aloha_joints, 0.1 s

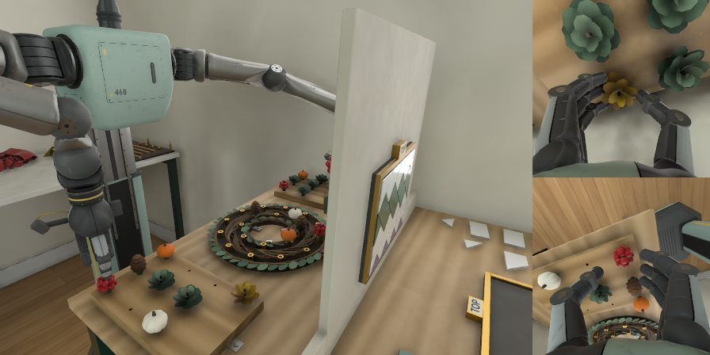R joints 101 66 -124 129 -67 -12 -10, 364 -312 80, 0 0 -100, -94 33 0, 54, tips 0 -36 145, 23 35 147, 0 36 147, -23 35 147. L joints 84 40 -125 33 -61 29 62, 602 563 33, 0 0 -100, -87 49 0, 49, tips 0 31 144, 23 -28 146, 0 -36 147, -23 -26 145. Torso joints 816. Base. Camera 946 -581 470, -49 80 -34, 85 53 0
[1.460, 0.706, -2.185, 0.580, -1.070, 0.502, 1.090, 0.39, 0.000, 0.031, 0.144, 0.023, -0.028, 0.146, 0.000, -0.036, 0.147, -0.023, -0.026, 0.145, 1.756, 1.145, -2.172, 2.257, -1.177, -0.209, -0.182, 0.43, 0.000, -0.036, 0.145, 0.023, 0.035, 0.147, 0.000, 0.036, 0.147, -0.023, 0.035, 0.147, 0.816, 0.000, 0.000, 0.000]

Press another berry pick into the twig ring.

[1.458, 0.701, -2.187, 0.573, -1.070, 0.508, 1.090, 0.27, 0.000, 0.002, 0.134, 0.023, -0.012, 0.142, 0.000, -0.011, 0.141, -0.023, -0.014, 0.142, 1.756, 1.145, -2.172, 2.257, -1.177, -0.209, -0.183, 0.43, 0.000, -0.036, 0.146, 0.023, 0.035, 0.147, 0.000, 0.036, 0.147, -0.023, 0.034, 0.147, 0.817, 0.000, 0.000, 0.000]
